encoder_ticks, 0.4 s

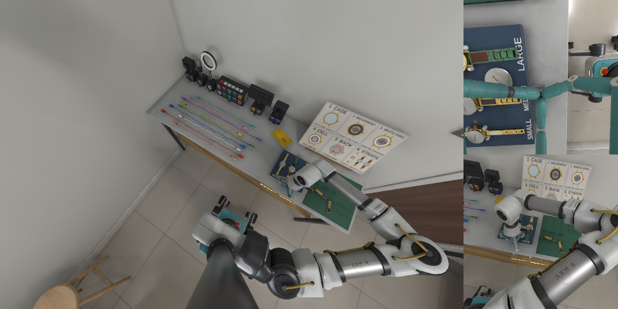R joints 120 53 -123 121 -86 71 100, 423 -186 14, 0 0 -100, -80 60 0, 5, tips 0 -8 166, 8 4 166, -8 5 167. Torso joints 254. Base. Camera 134 20 952, 31 18 -93, 49 -87 -1
3412,2656,644,3420,1069,2857,3184,5,0,-8,166,8,4,166,-8,5,167,254,0,0,2048

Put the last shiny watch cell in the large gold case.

3386,2668,669,3252,1107,2878,2660,0,0,1,160,-4,-3,159,4,-1,160,254,0,0,2048
